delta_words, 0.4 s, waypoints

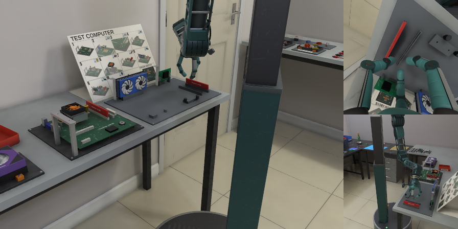R 95 499 1483, -1 99 10, -67 7 -74, 29, tips 0 -23 152, 20 11 152, -20 11 152. Base. Camera 579, 1 43 90, 100 -2 0

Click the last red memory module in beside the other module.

R right 31 down 5 away 16 tipnear 5 open 1t500500500i500500500m500500500 B500500500
